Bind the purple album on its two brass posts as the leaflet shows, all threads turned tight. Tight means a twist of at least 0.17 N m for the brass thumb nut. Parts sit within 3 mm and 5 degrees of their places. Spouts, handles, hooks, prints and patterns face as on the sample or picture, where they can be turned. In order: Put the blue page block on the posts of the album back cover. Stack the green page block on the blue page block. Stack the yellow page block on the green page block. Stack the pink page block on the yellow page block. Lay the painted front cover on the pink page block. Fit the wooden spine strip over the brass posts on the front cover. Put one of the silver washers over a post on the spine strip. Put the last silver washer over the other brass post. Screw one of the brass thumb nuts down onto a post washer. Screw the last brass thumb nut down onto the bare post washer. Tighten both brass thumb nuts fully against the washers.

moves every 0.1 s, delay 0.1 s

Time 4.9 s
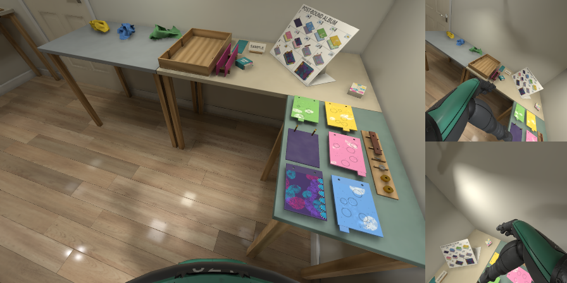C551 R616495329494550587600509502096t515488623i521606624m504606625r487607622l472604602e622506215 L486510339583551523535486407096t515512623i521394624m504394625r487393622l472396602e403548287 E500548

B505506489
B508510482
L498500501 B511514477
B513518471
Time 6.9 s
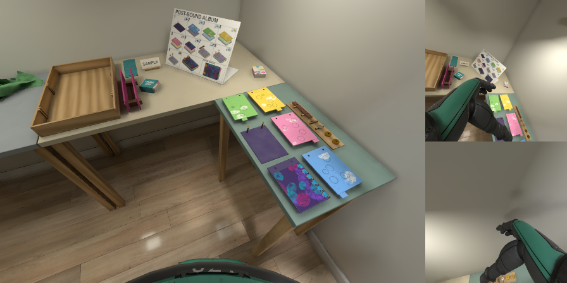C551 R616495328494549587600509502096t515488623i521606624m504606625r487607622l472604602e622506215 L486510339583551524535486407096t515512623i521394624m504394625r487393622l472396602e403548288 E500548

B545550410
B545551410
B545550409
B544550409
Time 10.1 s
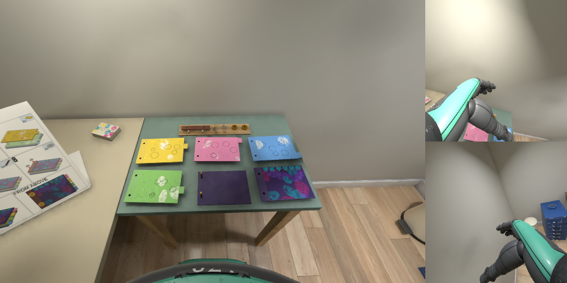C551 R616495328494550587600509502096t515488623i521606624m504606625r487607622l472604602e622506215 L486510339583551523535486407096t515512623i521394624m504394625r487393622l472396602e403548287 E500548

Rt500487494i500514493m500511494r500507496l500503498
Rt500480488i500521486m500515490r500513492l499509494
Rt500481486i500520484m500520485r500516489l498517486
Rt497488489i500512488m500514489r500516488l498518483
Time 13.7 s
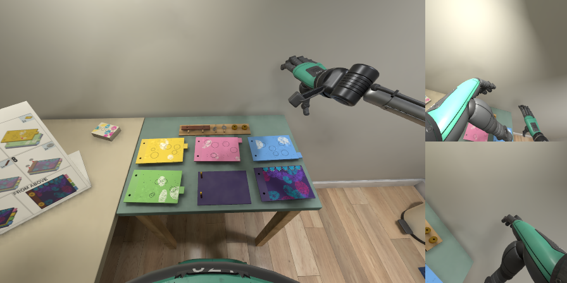C551 R562593366507594534478468592096t515464606i521630607m504630609r487631604l469625583e619553261 L486510339583551523535486407096t515512623i521394624m504394625r487393622l472396602e403548287 E500548

R485535474478510510500e494505508
R488526478483508507500e495504507
R492516484488505504500
R496509491493503502500
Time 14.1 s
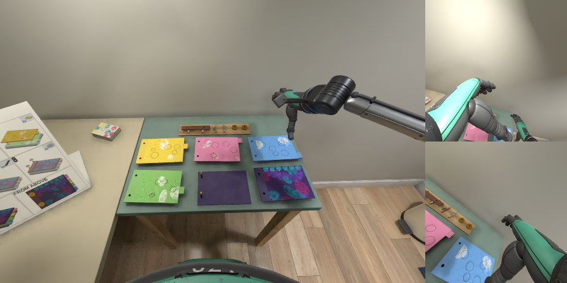C551 R555607355496600505494494600096t515464606i521630607m504630609r487631604l469625583e617554264 L486510339583551523535486407096t515512623i521394624m504394625r487393622l472396602e403548287 E500548

hold
R499500499
hold
hold
R500509500t500503503i500497503m500496503r500497503l501497504
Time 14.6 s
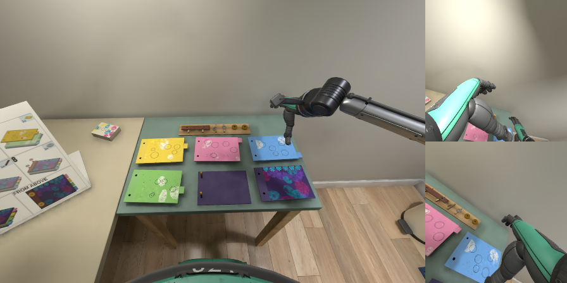C551 R555608353495600502496498600096t515464606i521630607m504630609r487631604l469625583e616555264 L486510339583551523535486407096t515512623i521394624m504394625r487393622l472396602e403548287 E500548

R500521500500499500500t500509508i500491508m500491508r500491508l502492509
R500535499i500498501m500499500r500494505l501496505
R500541499500499499500t501508505i500495502m500498500r500494505l501496504
R500537498t500499500i500496503m500496503l501498502
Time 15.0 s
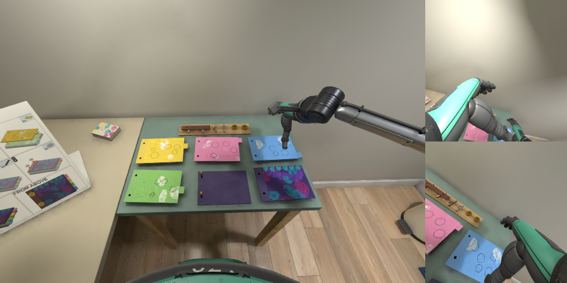C551 R555619353495600501495499600096t515471613i521625611m504625612r487624610l471620590e615559264 L486510339583551523535486407096t515512623i521394624m504394625r487393622l472396602e403548287 E500548

R499527499501499500500t500499500i500497503m500496504r500496503l501496503
R500514500t500499500m500497504
Rt500502501i500497503m500497503r500498502
Rt500503501m500497502r500499501
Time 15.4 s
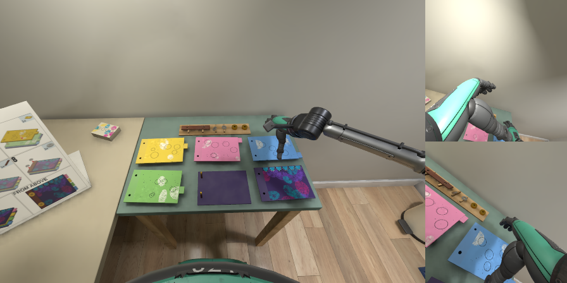C551 R554628353495600502494498600096t515472614i521621614m504621616r487620613l472615593e614562264 L486510339583551523535486407096t515512623i521394624m504394625r487393622l472396602e403548287 E500548

Rt500504502i500497501m500497501
Rt500514506i500492503m500494501
Rt500500501i500499500m500500501
Ri500502500m500501500
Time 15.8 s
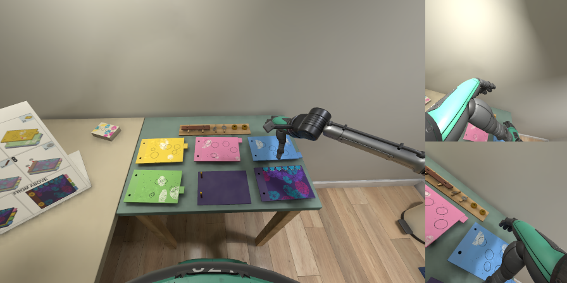C551 R554628353495600502494498600096t515480618i521615617m504617618r487620614l472615593e614562264 L486510339583551523535486407096t515512623i521394624m504394625r487393622l472396602e403548287 E500548

Ri500504499
R500501500t500499500i500500501m500498502r500497502l500501500
R501509500t500502501i500499501m500499501l500498502
R501517500t500508503i500496502m500497501
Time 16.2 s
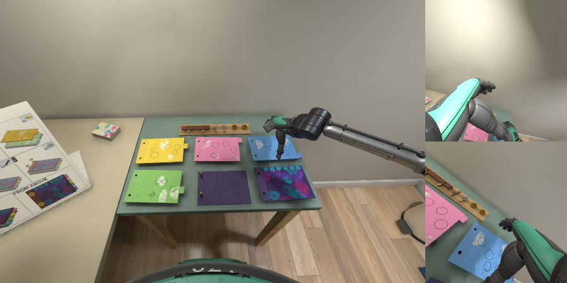C551 R555629353495600502494498600096t515476617i521618617m504617619r488618615l472616593e614562264 L486510339583551523535486407096t515512623i521394624m504394625r487393622l472396602e403548287 E500548

R501521500t500502501i500498501m500499500e496505502
R501520501t502500500
R501516501l500499501
R500513499t500498499
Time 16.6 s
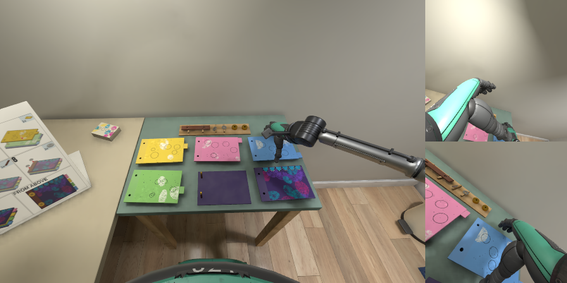C551 R555637353495600502494498600096t516479618i521616618m504616619r488617616l472613595e612565264 L486510339583551523535486407096t515512623i521394624m504394625r487393622l472396602e403548287 E500548

R500506500
R500502500l500501500
Rt499500500
hold
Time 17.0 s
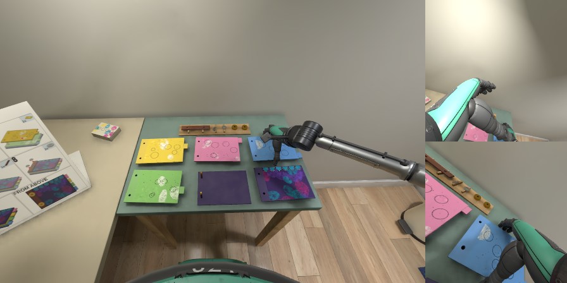C551 R555639353495600502494498600096t516478617i521616618m504616619r488617616l472614595e611565264 L486510339583551523535486407096t515512623i521394624m504394625r487393622l472396602e403548287 E500548

Rt500503502i500497502m500498502r500497502l500497502
Rt500505503i500495503m500496503r500495503l500495504
Ri500495503m500495503r500495503
Ri500495503m500495503r500495503l500495504
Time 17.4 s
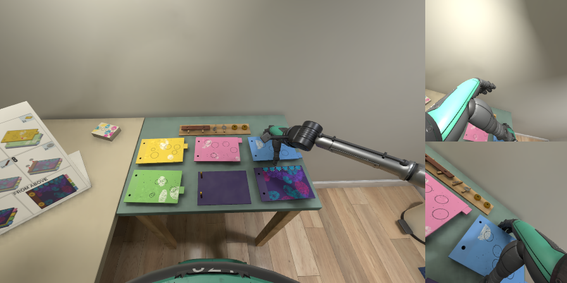C551 R555639353495600502494498600096t515481620i521612621m504613622r488612618l472610598e611565264 L486510339583551523535486407096t515512623i521394624m504394625r487393622l472396602e403548287 E500548

Rt500501500i500498502m500495503r500495503l500495503
Ri501500500m500495503r500495502l500493504
Rm500495502r500499500
Ri500499499m500494501l500499501
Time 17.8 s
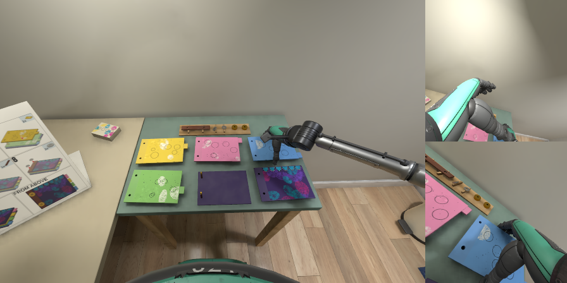C551 R555639353495600502494497600096t515481619i521611622m504607625r488609620l472602603e611565264 L486510339583551523535486407096t515512623i521394624m504394625r487393622l472396602e403548287 E500548

Ri500497501m500499500l500500501
Rt500507502i500491503m500499500l500498501
Rt500512504i500489504m500498501
Rt500516505i500489504m500496501r500499500
Rt500514504m500495501
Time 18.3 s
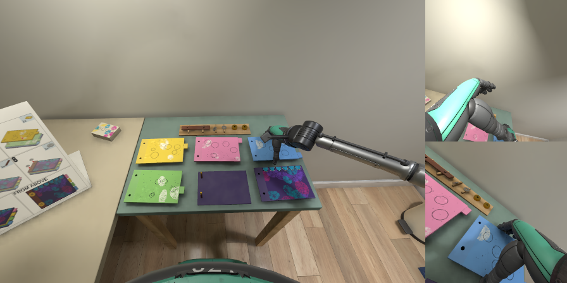C551 R555639353495600503494497600096t515482620i521610623m504607625r488609620l472600604e612565264 L486510339583551523535486407096t515512623i521394624m504394625r487393622l472396602e403548287 E500548

hold
Ri499488504
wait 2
R500500500t498512503
R500497500
R500489500
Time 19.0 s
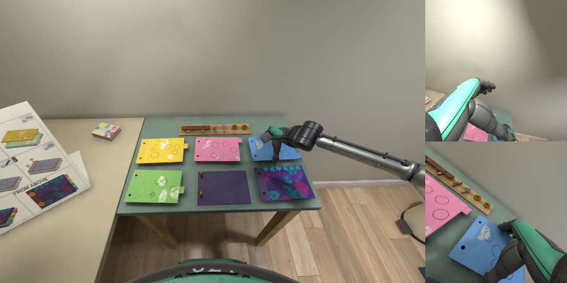C551 R555638353495600502494498600096t516483621i521610622m504607625r488609620l472600604e612565264 L486510339583551523535486407096t515512623i521394624m504394625r487393622l472396602e403548287 E500548

R499480500
R495473496
R490471491
R479479480500501500500
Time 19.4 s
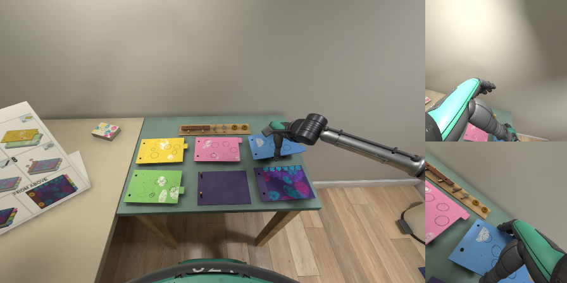C551 R552628350495600502494497600096t515483621i521609623m503608625r488609620l472601604e614562263 L486510339583551523535486407096t515512623i521394624m504394625r487393622l472396602e403548287 E500548

R468490471
R462499465e495507502
R461501465499501500500t498511502i500490503m501493500
R461501465
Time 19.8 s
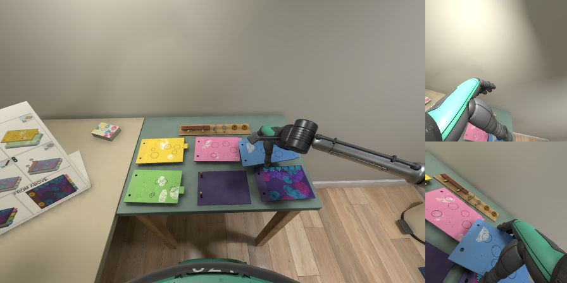C551 R539627338495600502495498600096t515483621i521609623m503608625r488609620l472601604e612564264 L486510339583551523535486407096t515512623i521394624m504394625r487393622l472396602e403548287 E500548

R461501465500501500500
R461501465
R462501465
R463501466500501500500e480518509
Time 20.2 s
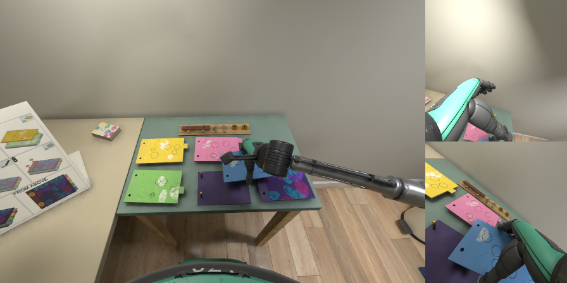C551 R523627324495600503497497600096t515484621i521609623m504608625r488610620l472601604e606572265 L486510339583551523535486407096t515512623i521394624m504394625r487393622l472396602e403548287 E500548

R466503469e479517508
R477508479t497510502m501492501r500497501
R488511489
R497509496
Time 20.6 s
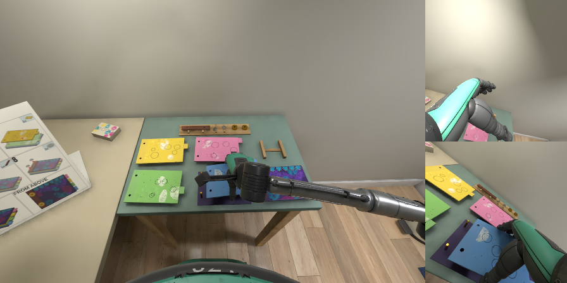C551 R513631314495600503498497600096t515484621i521609623m504608625r488609620l472601604e600578267 L486510339583551523535486407096t515512623i521394624m504394625r487393622l472396602e403548287 E500548

R499503499
hold
hold
hold
R503499501501500506500
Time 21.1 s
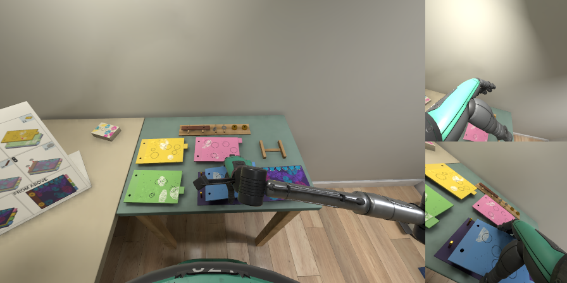C551 R513631314494600503498497600096t515484621i521608623m504608625r488609620l472601604e600578267 L486510339583551523535486407096t515512623i521394624m504394625r487393622l472396602e403548287 E500548

R505497501502500512500
R506497500502500515500t499510502i499492503m501493501l500499501
R504497499502500514500
R503498500501501509500
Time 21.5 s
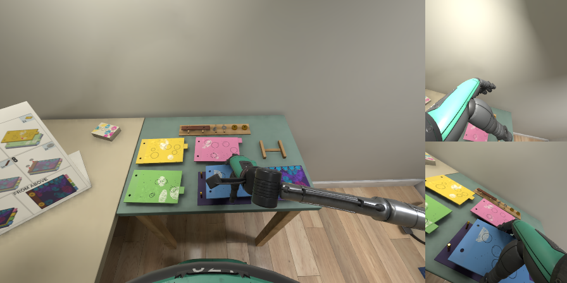C551 R514630315477597505499494600096t515484621i521609623m504608625r488609620l472601604e607575261 L486510339583551523535486407096t515512623i521394624m504394625r487393622l472396602e403548287 E500548

hold
hold
hold
hold
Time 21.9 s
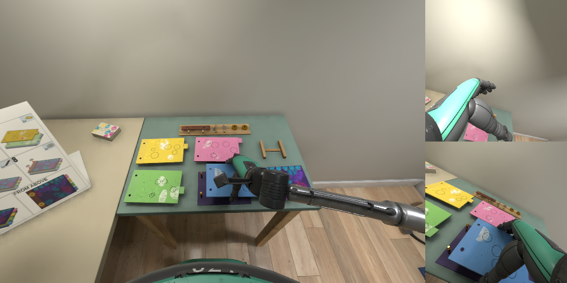C551 R514630315474597506499494600096t515484621i521609623m504608625r488609620l472600605e608575260 L486510339583551523535486407096t515512623i521394624m504394625r487393622l472396602e403548287 E500548

hold
R493501499t499508501m501492501r500496502
R485502499500499498500
R481502499
R482501499500499498500t498508502r500494502l500501500
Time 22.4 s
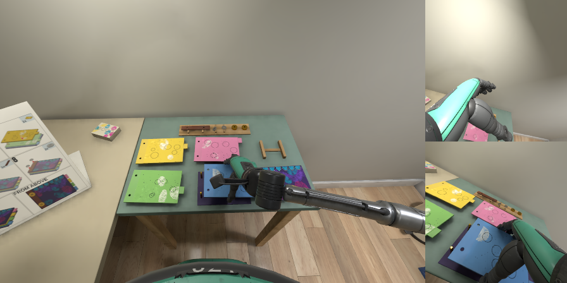C551 R510630315476597505499494600096t516484621i521609623m504608625r488609621l472600605e604578262 L486510339583551523535486407096t515512623i521394624m504394625r487393622l472396602e403548287 E500548

R489501499
hold
R500501500e500498503
R500503500
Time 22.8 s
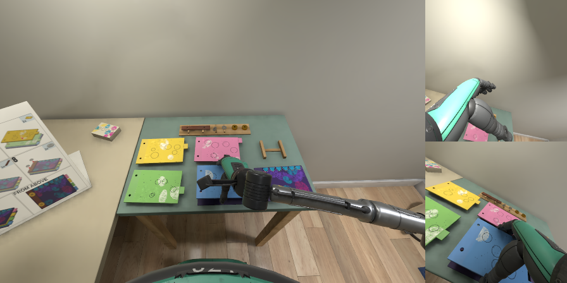C551 R507631315477597505498494600096t516483621i521609623m504607625r487608621l472599605e602579264 L486510339583551523535486407096t515512623i521394624m504394625r487393622l472396602e403548287 E500548

R500504501
R499504501
R500503500
R500502499
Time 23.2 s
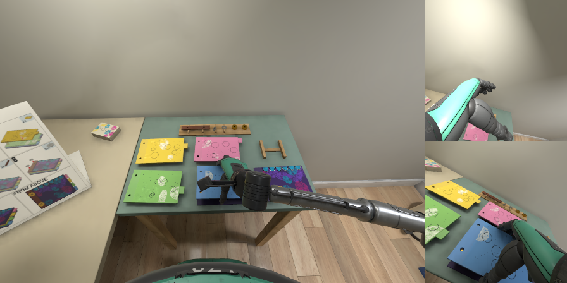C551 R506633315477597505498494600096t516483621i521609623m504607625r487608621l472599605e601579264 L486510339583551523535486407096t515512623i521394624m504394625r487393622l472396602e403548287 E500548

R502504500499500503500
R502506501498500506500
R503506501496500505500t497509502i500492503
R501504501495500502500
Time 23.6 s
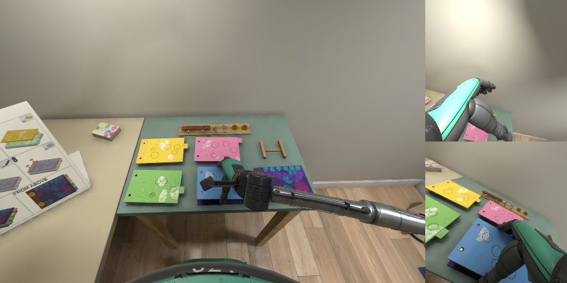C551 R507635315472596503498496600096t516483621i521609623m504607625r487608621l472599605e603579262 L486510339583551523535486407096t515512623i521394624m504394625r487393622l472396602e403548287 E500548

R500502501
R499502500500500498500
R499504499503500497500
R499506499504500497500
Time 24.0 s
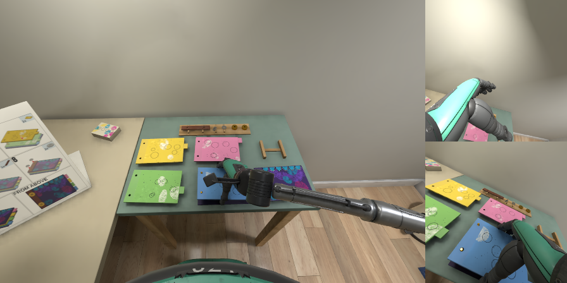C551 R507636315473596500498499600096t515483621i521609623m504607625r487608621l472599605e602580263 L486510339583551523535486407096t515512623i521394624m504394625r487393622l472396602e403548287 E500548

R499507498503500497500
R499507499503500497500
R499505499
R499502500501500499500
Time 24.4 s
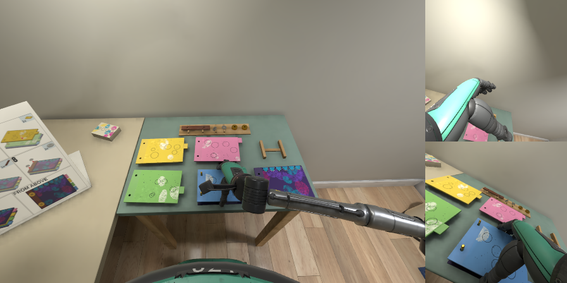C551 R507639315477597505498494600096t515483621i521609623m504607625r487608621l472599605e600581262 L486510339583551523535486407096t515512623i521394624m504394625r487393622l472396602e403548287 E500548

hold
hold
R500499500t498505501i500496501m500496500r500498501l500501500
Rt500501500i500501500m500500501r500500501
